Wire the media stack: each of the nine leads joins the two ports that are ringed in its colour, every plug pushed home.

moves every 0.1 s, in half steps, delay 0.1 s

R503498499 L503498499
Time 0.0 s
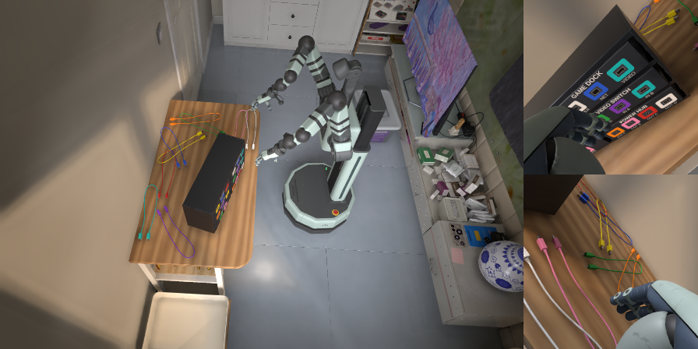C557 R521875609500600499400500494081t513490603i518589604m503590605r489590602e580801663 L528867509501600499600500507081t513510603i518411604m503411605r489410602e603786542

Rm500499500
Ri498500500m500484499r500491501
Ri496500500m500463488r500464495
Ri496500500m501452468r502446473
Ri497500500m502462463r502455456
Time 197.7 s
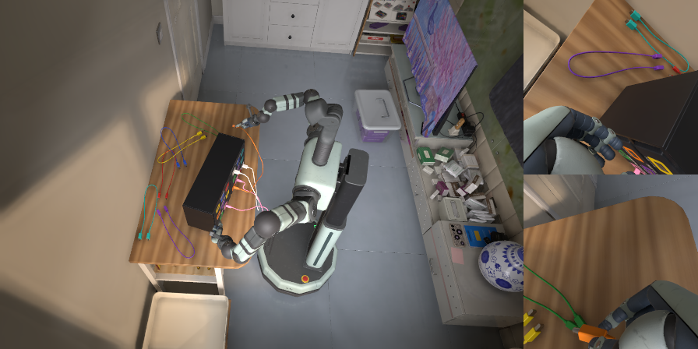C557 R487882583410540481517571568001t512531604i513550606m506538553r492536547e587830592 L472861416498519598548414518024t512479604i518442606m503443605r490442602e520771376

R513494494492498503500
hold
hold
hold
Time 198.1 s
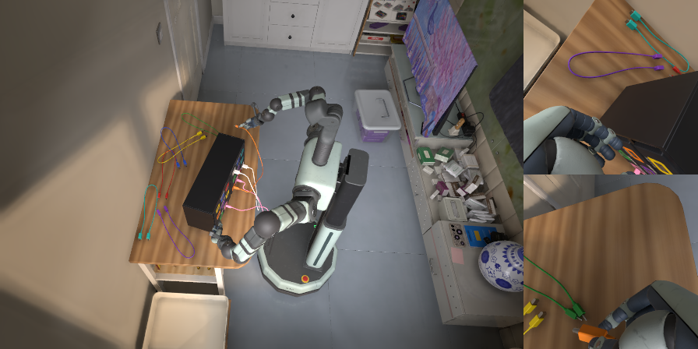C557 R490881581409535477514576563000t512531604i513550606m506538553r492536547e592827592 L471861416498519598548414518024t512479604i518442606m503443605r490442602e520771376

B499500501
B492499505
B478496514
B463493523
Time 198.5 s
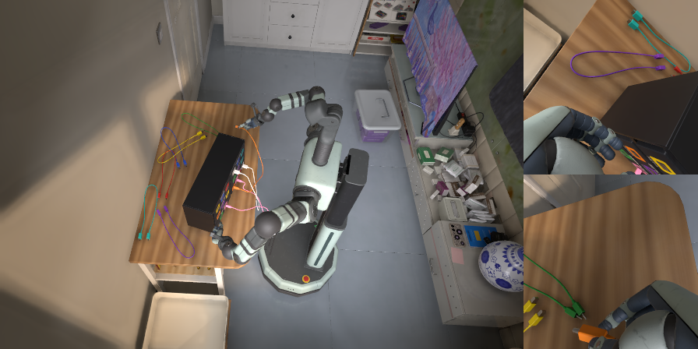C557 R490881580410536476513576563000t512531604i513550606m506538553r492536547e593827592 L473861415497519598548414519024t512479604i518442606m503443605r490442602e521771375

B451491530
B446490533
B445490534
B449491532
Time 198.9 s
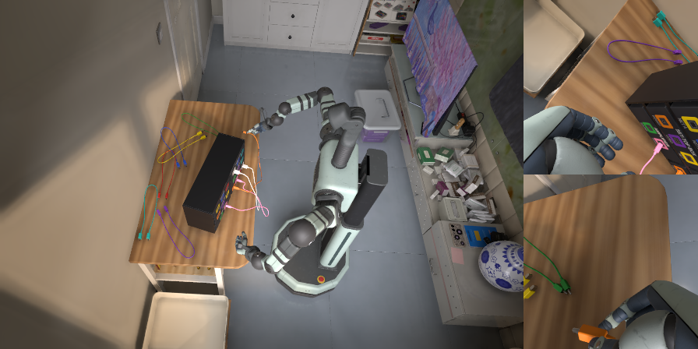C557 R504880569412535468507576564000t512531604i513550606m506538553r492536547e602826591 L502860403488519597547415523024t512479604i518442606m503443605r490442602e549770369

B459493526
B472495519
B488497509
hold
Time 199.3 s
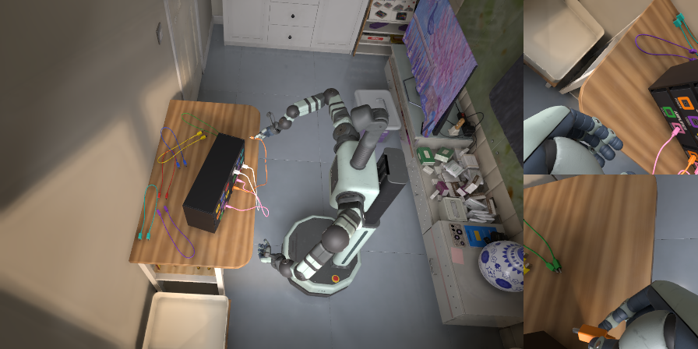C557 R513880561415535461502576565000t512531604i513550606m506538553r492536547e610827590 L523860395480519596545415526024t512479604i518442606m503443605r490442602e576771364

hold
hold
hold
hold
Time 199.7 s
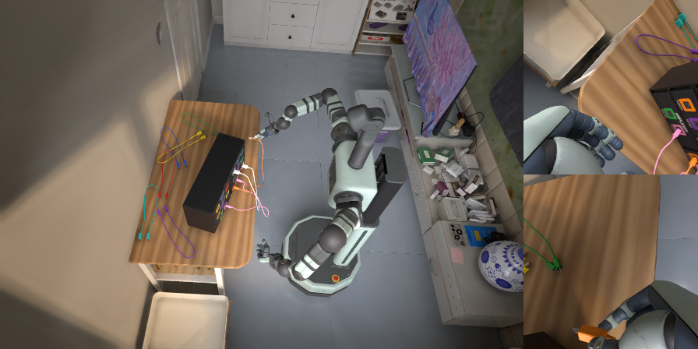C557 R510881562415536461503576564000t512531604i513550606m506538553r492536547e609827590 L520861396481519596544414526024t512479604i518442606m503443605r490442602e575771364

hold
hold
hold
hold
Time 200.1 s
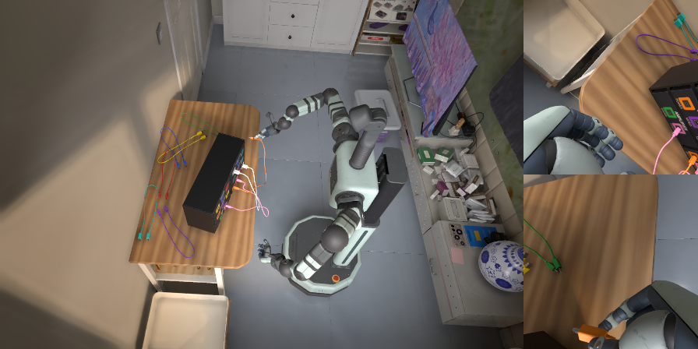C557 R511881561415535461502576565000t512531604i513550606m506538553r492536547e610827590 L521861395481519596545414526024t512479604i518442606m503443605r490442602e576771364

hold
hold
hold
hold
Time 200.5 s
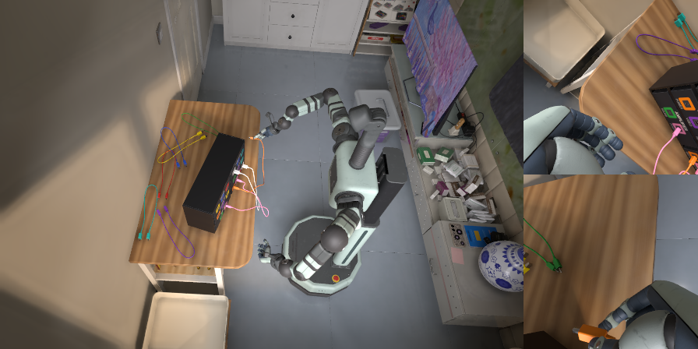C557 R511881561415535461502576565000t512531604i513550606m506538553r492536547e610827590 L521861395481519596545414526024t512479604i518442606m503443605r490442602e576771364

hold
R507498492494496498500
R515498484490494494500
R524498473480488490500
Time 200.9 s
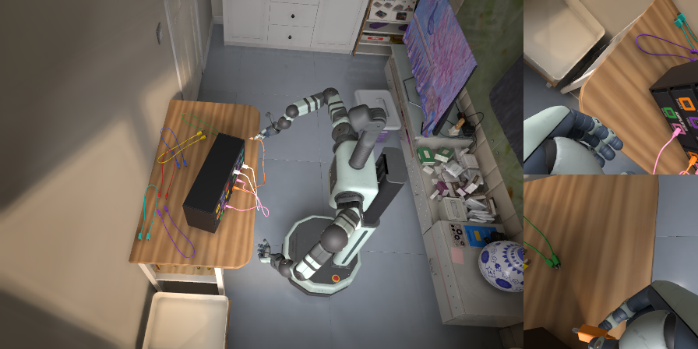C557 R512881560416536459502578562000t512531604i513550606m506538553r492536547e610826590 L521861395481519596545414526024t512479604i518442606m503443605r490442602e576771364

R531498461472482484500
R540496449465480479500
R544496438460478475500
R544498429459480473500
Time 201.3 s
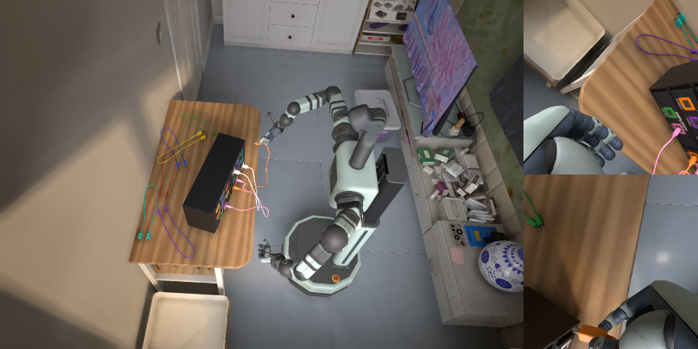C557 R519880550427535441506589544000t512531604i513550606m506538553r492536547e612824590 L521861395481519596545414526024t512479604i518442606m503443605r490442602e576771364

R544498423462482472500
R541496415464484472500
R533496412466488473500
R527494407469494476500
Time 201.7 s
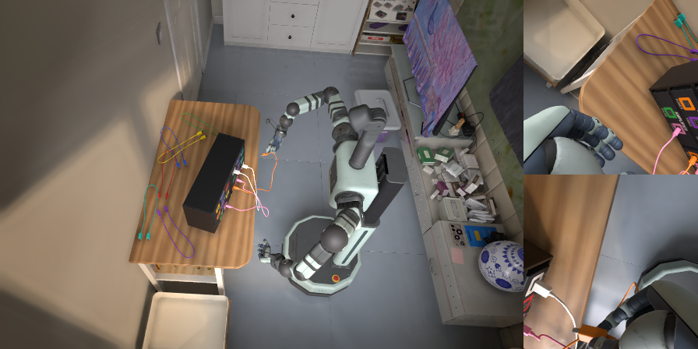C557 R529880532442528423522596519000t512531604i513550606m506538553r492536547e610825590 L521861395481519596545414526024t512479604i518442606m503443605r490442602e576771364

R520496402471498480500
R512494401476502484500
R503494402480506490500
R493494400483510495500
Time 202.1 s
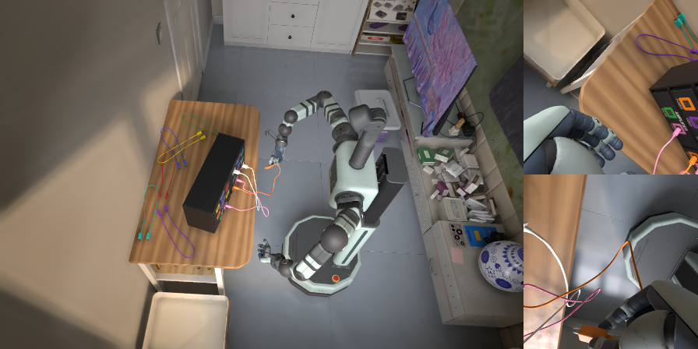C557 R532879511446520418535594500000t512531604i513550606m506538553r492536547e602830588 L521861395481519596545414526024t512479604i518442606m503443605r490442602e576771364

R488494402485512500500e449552471
R481492404488514504500
R476494404491516507500
R470494404494516510500
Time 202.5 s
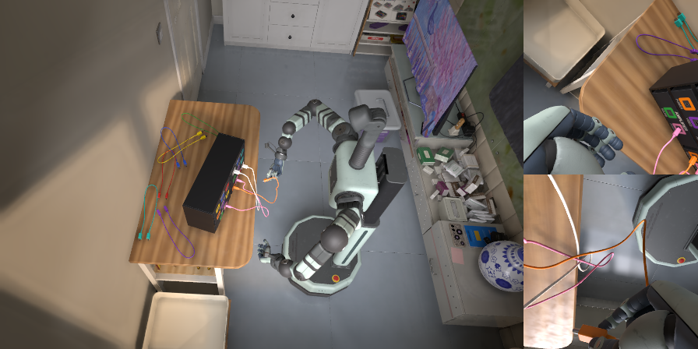C557 R527877487437510423533593485000t512531604i513550606m506538553r492536547e588843579 L521861395481519596545414526024t512479604i518442606m503443605r490442602e576771364

R467496407496518511500
R461496409498520510500e431550425
R456498411502520512500e433548415
R450502415506520513500
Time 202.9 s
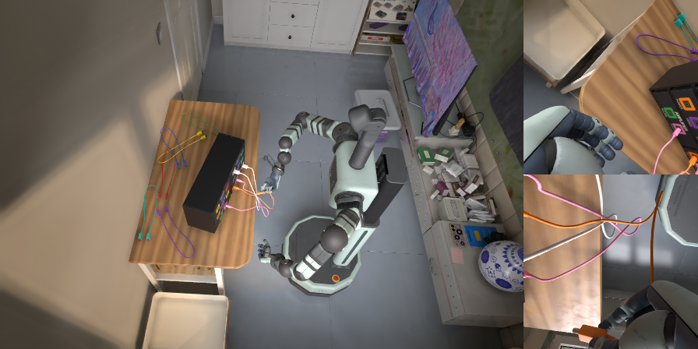C557 R519876469428504431525595480000t512531604i513550606m506538553r492536547e577851569 L521861395481519596545414526024t512479604i518442606m503443605r490442602e576770364

R447504418507520514500
R440506424510520513500
R434510433513520510500
R428514443519520507500e455500402
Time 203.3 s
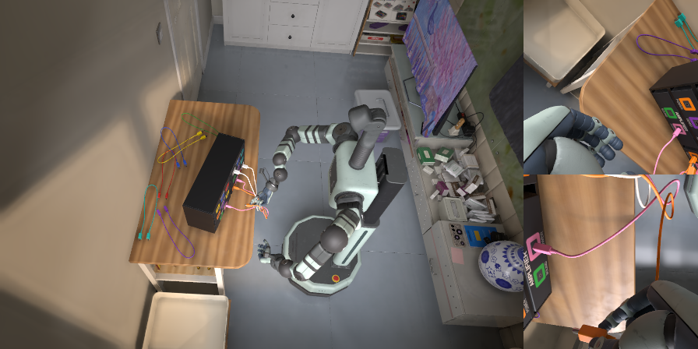C557 R506878452418501442513598483000t512531604i513550606m506538553r492536547e563857548 L521861395481519596545414526024t512479604i518442606m503443605r490442602e576770364

R424518452521520506500e462494403
R427522462520518504500
R433522473520516499500
R447518483518512499500
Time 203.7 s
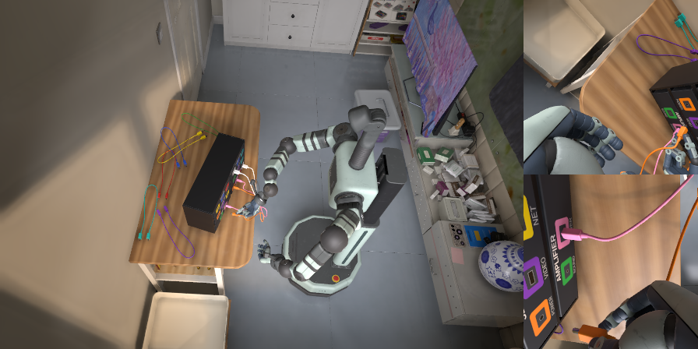C557 R489882442411506455508600497000t512531604i513550606m506538553r492536547e555855528 L521861395481519596545414526024t512479604i518442606m503443605r490442602e576770364

R459514490513510499500
R474508496509508499500
R486504498505504498500
R495502502
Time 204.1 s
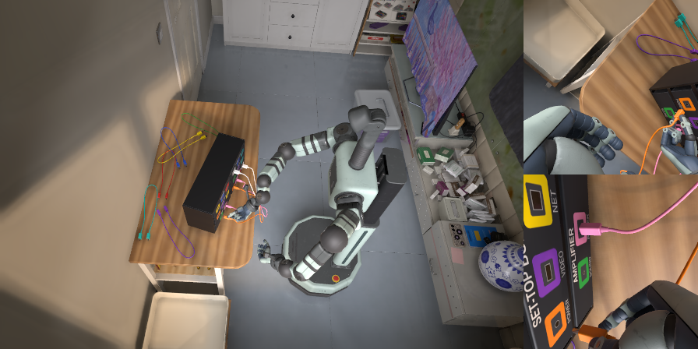C557 R481885440408511462510599505000t512531604i513550606m506538553r492536547e552852516 L521861395481519596545414526024t512479604i518442606m503443605r490442602e576770364

R499500502500500500500
hold
hold
hold
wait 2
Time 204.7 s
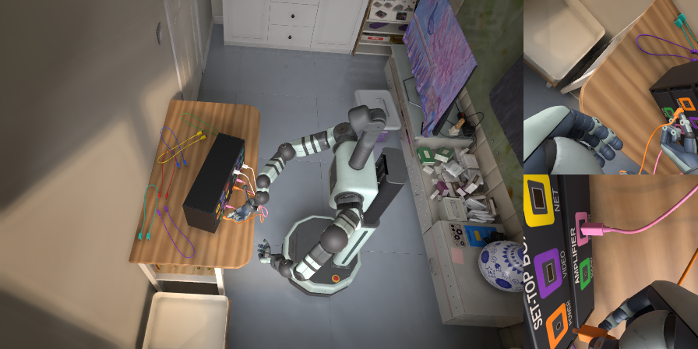C557 R480886440408512462510599506000t512531604i513550606m506538553r492536547e551851515 L521861395481519596545414526024t512479604i518442606m503443605r490442602e576770364

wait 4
R501498503
R497496503501502503500
R493496506501504503500
R491496507501504503500
R493498508501504503500
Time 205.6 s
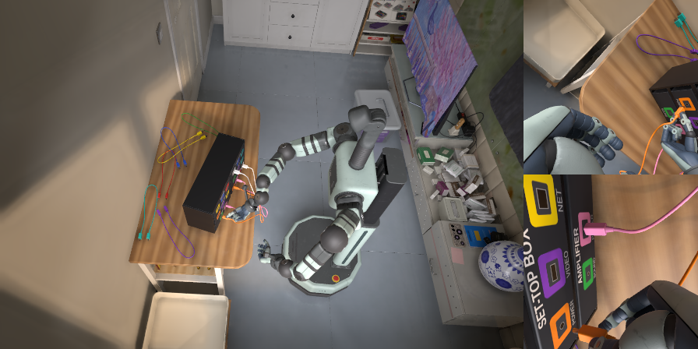C557 R479886440407511464509599506000t512531604i513550606m506538553r492536547e551851514 L521861395481519596545414526024t512479604i518442606m503443605r490442602e576770364

R496498505
R499498504499502502500
hold
hold
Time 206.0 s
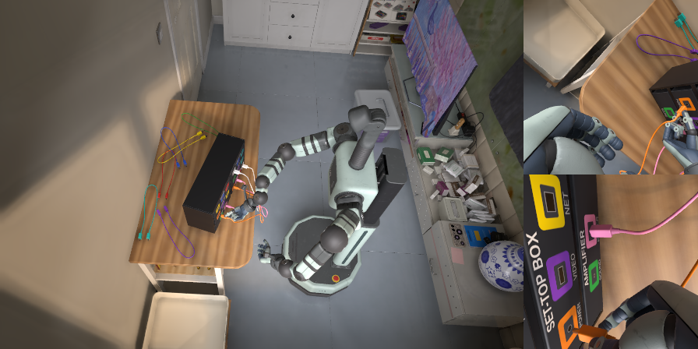C557 R477886441407510465508599507000t512531604i513550606m506538553r492536547e551850514 L521861395481519596545414526024t512479604i518442606m503443605r490442602e576770364

hold
R501498503499498497500
R499498504499496497500
R496500505499498497500
R497498503
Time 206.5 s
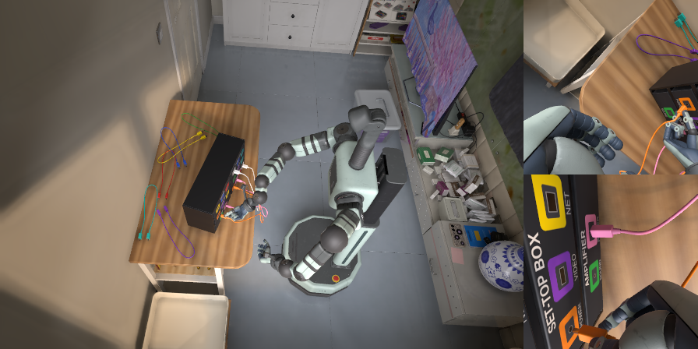C557 R477886441407511464509599506000t512531604i513550606m506538553r492536547e551850515 L521861395481519596545414526024t512479604i518442606m503443605r490442602e576770364

R497498503
R494498504
R493496506
R493496508
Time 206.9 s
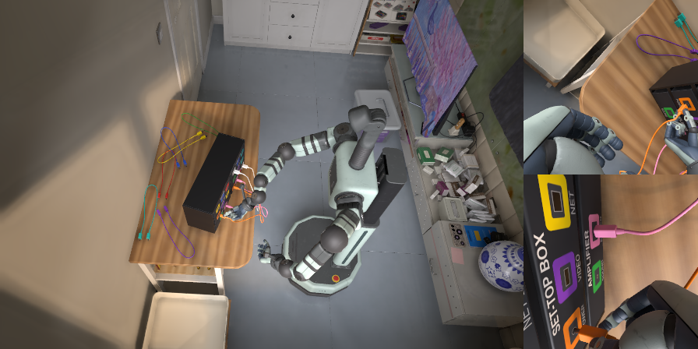C557 R476886441407511464510599506000t511531604i513550606m506538553r492536547e551850514 L521861395481519596545414526024t512479604i518442606m503443605r490442602e576770364

hold
hold
R496496505
hold
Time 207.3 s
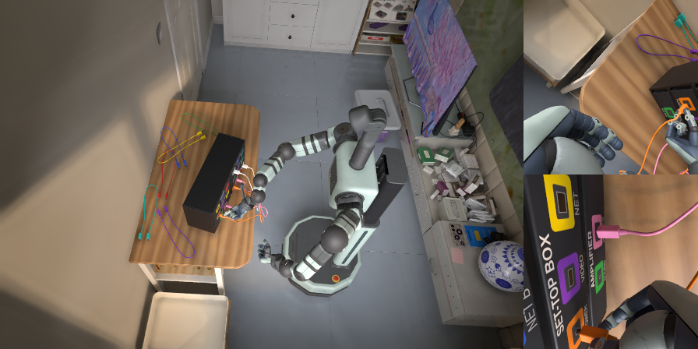C557 R475886442407511464510599506000t511531604i513550606m506538553r492536547e551849514 L521861395481519596545414526024t512479604i518442606m503443605r490442602e576770364

Rt504519493i504481492
R493496506t505529485i506470484m500500501
R488496508t507535479i508465478
R487494510i508465477m499500500
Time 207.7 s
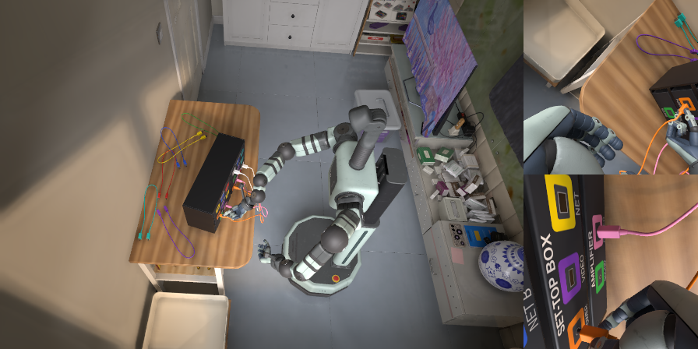C557 R475885442408512464510599506000t511532604i513550606m506538553r492536547e551849514 L521861395481519596545414526024t512479604i518442606m503443605r490442602e576770364

R485494511t508534479m500500499
R483492510t508534479i508464477
R485492511
R487492510
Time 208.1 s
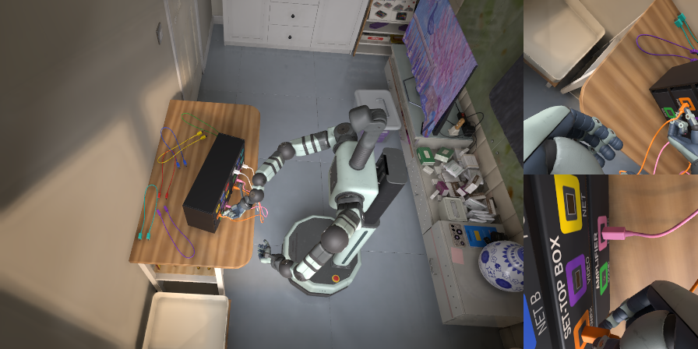C557 R474885443408512463510599506000t509533603i513551606m506538553r492536547e550849514 L521861395481519596545414526024t512479604i518442606m503443605r490442602e576770364

R487492510
hold
hold
R494496504
R500500500
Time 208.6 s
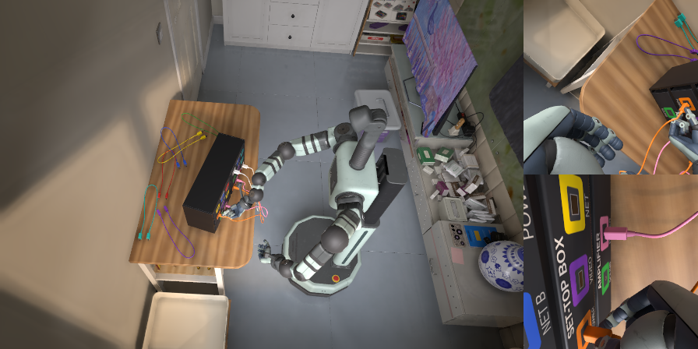C557 R473885443408512463511599506000t508534603i513551606m506538553r492536547e550849515 L521861395481519596545414526024t512479604i518442606m503443605r490442602e576770364

R503500497
R505500498
R508500497
R510500497
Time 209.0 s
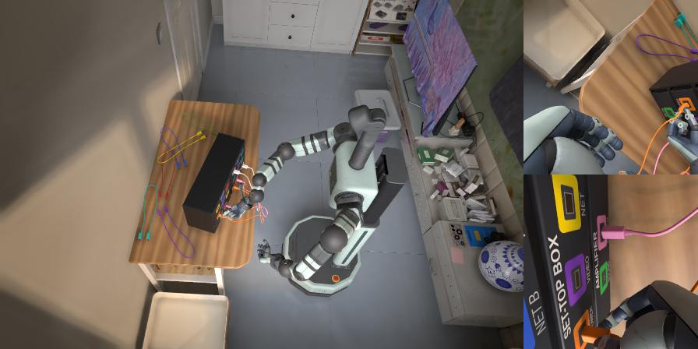C557 R474886442407511464510599506000t509534603i514551606m506538553r492536547e550849514 L521861395481519596545414526024t512479604i518442606m503443605r490442602e576770364

hold
hold
Rt508531482i507466480m500500501
Rt505515493i503481491m500500502r500499503
Rt504496500i500499499m500500505r500498507
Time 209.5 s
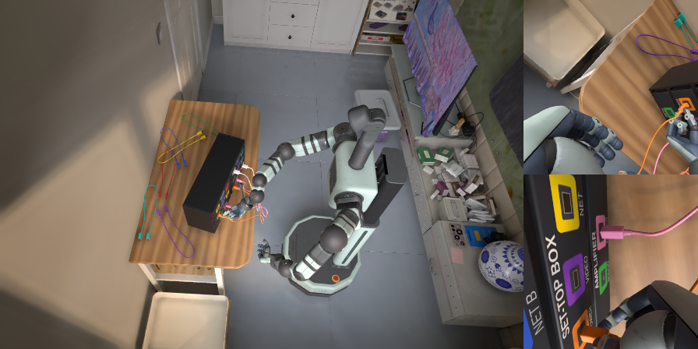C557 R474886442407511465510599506000t510533603i514550606m506538553r492536547e550849514 L521861395481519596545414526024t512479604i518442606m503443605r490442602e576770364

Rt503489501i499507500m500499505r500499506
Rt503489501i499508500r500500505
Rt502490501i499508500m499500502r500500503
Rt500496500i499503500m499500502r500499503
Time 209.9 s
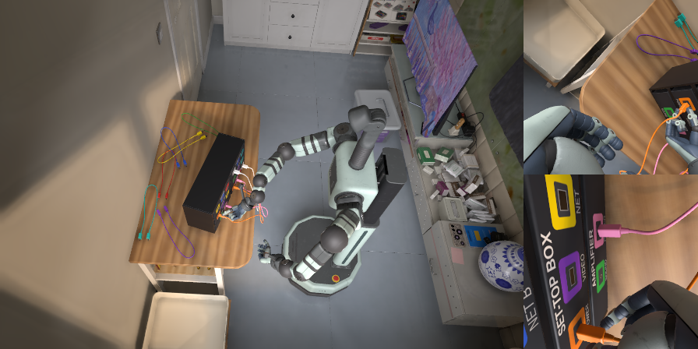C557 R475886442407511464510599506011t513523604i513556605m506537558r492534554e551849514 L521861395481519596545414526024t512479604i518442606m503443605r490442602e576770364

hold
R503498503t499501500i500499500m500500502
R507496503m500500502
R516494504t500501500
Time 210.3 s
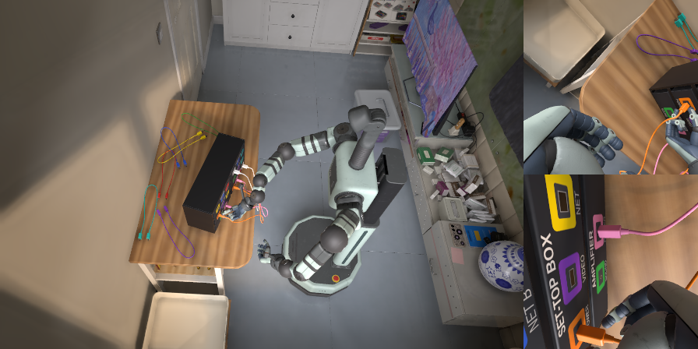C557 R475886442407511464510599506014t513521605i513558605m505537560r492533556e551849515 L521861395481519596545414526024t512479604i518442606m503443605r490442602e576770364

R528490505m500500502r500501499
R544484509499498502500
R560478511
R573478517500492506500
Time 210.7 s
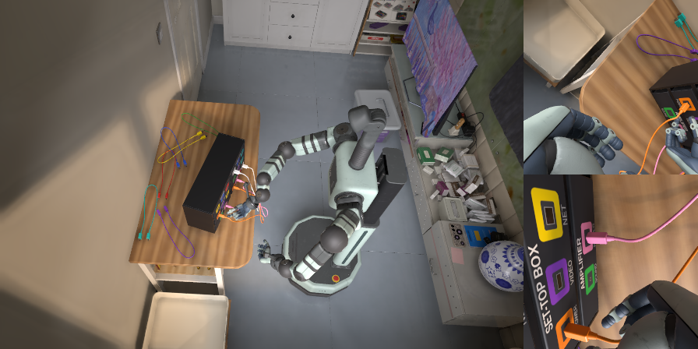C557 R482883443408511463509599506013t513521604i513558605m505537562r492534556e552851518 L521861395481519596545414526024t512479604i518442606m503443605r490442602e576770364

R582482522499484513500
R584488527498474521500
R585492530496466526500
R581494535495464528500
